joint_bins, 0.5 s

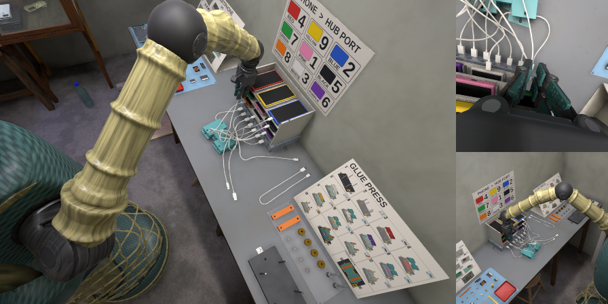R joints 131 -3 2 79 3 -53 30, 876 -169 149, -4 3 -100, 48 88 1, 11. Torso joints 653. Base. Camera 191 -501 943, 44 21 -87, 59 -80 10

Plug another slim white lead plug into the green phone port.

128 128 127 129 129 126 131 0 128 128 128 128
